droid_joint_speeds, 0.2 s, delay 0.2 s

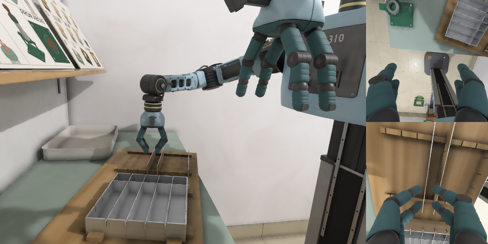R joints 52 59 -62 99 -109 87 44, 472 -303 84, 0 0 -100, -99 14 0, 20, tips 19 -18 131, 19 18 131, -19 18 131, -19 -18 131. L joints 107 54 -81 124 -69 103 -17, 359 168 330, 0 0 -100, 0 -100 0, 112, tips 19 66 131, 19 -66 131, -19 -66 131, -19 66 131. Torso joints 730. Base. Camera 567 438 354, -26 -94 -22, -97 25 5

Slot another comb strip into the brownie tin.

[-0.03, -0.01, -0.01, -0.03, -0.02, -0.05, -0.01, 0.82, 0.000, 0.000, 0.000, 0.000, 0.000, 0.000, 0.000, 0.000, 0.000, 0.000, 0.000, 0.000, 0.00, 0.00, 0.00, 0.00, 0.00, 0.00, 0.00, 0.00, 0.000, 0.000, 0.000, 0.000, 0.000, 0.000, 0.000, 0.000, 0.000, 0.000, 0.000, 0.000, 0.000, 0.000, 0.000, 0.00]
